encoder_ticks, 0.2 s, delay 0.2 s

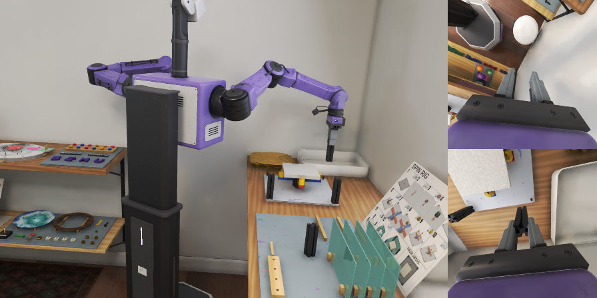R joints 112 -5 -54 66 79 -85 37, 578 -470 214, -1 0 -100, 87 49 -1, 26. L joints 153 84 39 124 -38 -119 34, 393 351 293, 0 0 -100, 71 71 0, 33. Torso joints 805. Base. Camera -1137 -929 666, 82 49 -29, 53 -85 5
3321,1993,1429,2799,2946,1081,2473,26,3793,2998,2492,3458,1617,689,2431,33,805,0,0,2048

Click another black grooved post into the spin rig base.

3244,1996,1448,2714,2965,1107,2538,0,3793,3001,2492,3459,1616,687,2432,33,805,0,0,2048
